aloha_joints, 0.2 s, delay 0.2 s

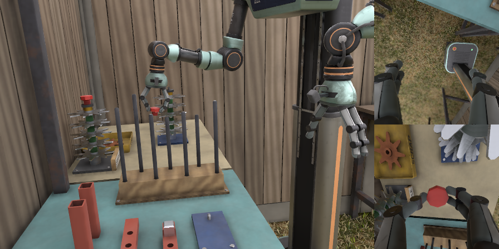R joints 5 8 100 4 -98 -165, 471 -290 187, 12 -6 -99, -96 24 -14, 34, tips 0 -26 145, 12 25 146, -12 26 146. L joints -53 69 131 39 -62 134, 203 363 187, 0 0 -100, 0 -100 0, 126, tips 0 75 145, 12 -74 147, -12 -74 147. Torso joints 932. Base. Camera 755 866 422, -33 -91 -25, -93 36 -5
[-0.933, 1.205, 2.294, 0.681, -1.089, 2.341, 1.00, 0.000, 0.075, 0.145, 0.012, -0.074, 0.147, -0.012, -0.074, 0.147, 0.090, 0.132, 1.742, 0.071, -1.706, -2.881, 0.27, 0.000, -0.026, 0.145, 0.012, 0.025, 0.146, -0.012, 0.026, 0.146, 0.932, 0.000, 0.000, 0.000]

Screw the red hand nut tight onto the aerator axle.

[-0.930, 1.201, 2.294, 0.681, -1.092, 2.339, 1.00, 0.000, 0.075, 0.145, 0.012, -0.074, 0.147, -0.012, -0.074, 0.147, 0.036, 0.427, 2.025, 0.400, -1.920, -2.859, 0.16, 0.000, 0.003, 0.133, 0.012, 0.002, 0.138, -0.012, 0.002, 0.138, 0.932, 0.000, 0.000, 0.000]
